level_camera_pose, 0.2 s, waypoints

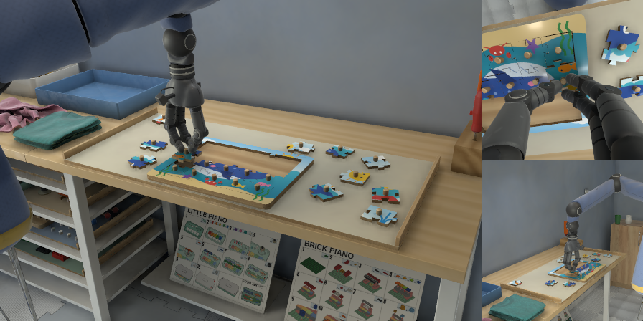R -152 503 1162, 0 100 0, -73 0 68, 1, tips 0 -12 177, 15 14 179, -15 9 177. Camera 570, -2 43 90, 100 4 0
R462626541500600500427500568001t500500500i500500500m500500500

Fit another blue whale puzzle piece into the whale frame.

R462627541500600500428500570000t500502499i500495498
